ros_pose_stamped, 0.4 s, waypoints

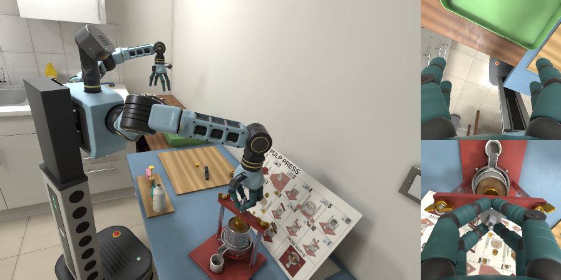R 162 -691 1026, 0 0 -100, -2 100 0, 0, tips 19 -6 130, 19 7 130, -19 7 130, -19 -7 130. L 536 198 1132, 0 0 -100, 0 -100 0, 112, tips 19 66 131, 19 -66 131, -19 -66 131, -19 66 131. Base. Camera -354 -947 1508, 70 56 -45, 66 -75 10
right_pose: {position: {x: 0.1622, y: -0.6913, z: 1.0261}, orientation: {x: -0.008, y: 1.000, z: 0.000, w: 0.002}}
right_gripper: {position: 0.0000}
right_thumb: {thumb_x: 0.0194, thumb_y: -0.0064, thumb_z: 0.1296}
right_index: {index_x: 0.0186, index_y: 0.0074, index_z: 0.1300}
right_middle: {middle_x: -0.0186, middle_y: 0.0072, middle_z: 0.1305}
right_ring: {ring_x: -0.0186, ring_y: -0.0072, ring_z: 0.1304}
left_pose: {position: {x: 0.5363, y: 0.1984, z: 1.1316}, orientation: {x: -1.000, y: 0.000, z: 0.001, w: 0.001}}
left_gripper: {position: 0.1117}
left_thumb: {thumb_x: 0.0186, thumb_y: 0.0661, thumb_z: 0.1310}
left_index: {index_x: 0.0186, index_y: -0.0661, index_z: 0.1310}
left_middle: {middle_x: -0.0186, middle_y: -0.0661, middle_z: 0.1310}
left_ring: {ring_x: -0.0186, ring_y: 0.0661, ring_z: 0.1310}
base: {forward: 0.0000, left: 0.0000, turn_left: 0.000}

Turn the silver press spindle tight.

right_pose: {position: {x: 0.1618, y: -0.6909, z: 1.0270}, orientation: {x: 0.502, y: 0.865, z: -0.001, w: -0.003}}
right_thumb: {thumb_x: 0.0184, thumb_y: 0.0014, thumb_z: 0.1259}
right_index: {index_x: 0.0186, index_y: -0.0062, index_z: 0.1231}
right_middle: {middle_x: -0.0186, middle_y: -0.0070, middle_z: 0.1235}
right_ring: {ring_x: -0.0186, ring_y: 0.0075, ring_z: 0.1234}
left_pose: {position: {x: 0.5361, y: 0.1984, z: 1.1318}, orientation: {x: -1.000, y: 0.000, z: 0.001, w: 0.001}}
base: {forward: 0.0000, left: 0.0001, turn_left: 0.000}
